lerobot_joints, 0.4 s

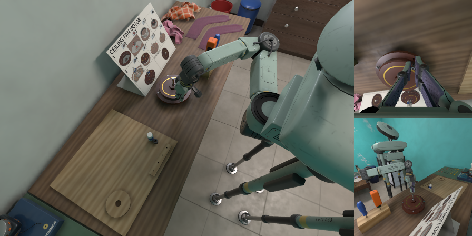R joints 73 95 -74 139 -88 94 -109, 587 -32 873, 22 -5 -97, 10 99 -3, 8. Torso joints 604. Base. Camera 310 399 1602, 27 -38 -88, -82 -57 -1
{"j1.pos": 73.4, "j2.pos": 94.9, "j3.pos": -74.5, "j4.pos": 138.7, "j5.pos": -88.1, "j6.pos": 94.0, "j7.pos": -108.7, "grip.pos": 6, "t1.pos": 604.4, "forward.pos": 0.0, "left.pos": 0.0, "turn_left.pos": 0.0}

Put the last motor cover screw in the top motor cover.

{"j1.pos": 73.5, "j2.pos": 94.3, "j3.pos": -76.6, "j4.pos": 139.3, "j5.pos": -90.3, "j6.pos": 93.2, "j7.pos": -108.3, "grip.pos": 0, "t1.pos": 604.4, "forward.pos": 0.0, "left.pos": 0.0, "turn_left.pos": 0.0}
